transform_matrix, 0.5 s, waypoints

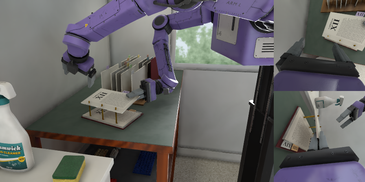R 500 -30 91, 85 51 -14, 8 14 99, 8. L 688 52 208, 21 -62 -76, -87 24 -44, 94. Base. Camera 466 861 436, 0 -94 -34, -100 0 -1
right matrix: -0.519 0.078 0.851 0.500 0.851 0.140 0.506 -0.030 -0.080 0.987 -0.139 0.091; gripper: 0.008
left matrix: -0.453 -0.865 0.214 0.688 -0.750 0.240 -0.616 0.052 0.482 -0.440 -0.758 0.208; gripper: 0.094
base: 0.000 0.000 0.000

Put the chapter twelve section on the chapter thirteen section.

right matrix: -0.523 0.106 0.846 0.501 0.847 0.179 0.501 -0.029 -0.098 0.978 -0.183 0.042; gripper: 0.000
left matrix: -0.453 -0.865 0.214 0.688 -0.750 0.240 -0.617 0.052 0.482 -0.440 -0.758 0.208
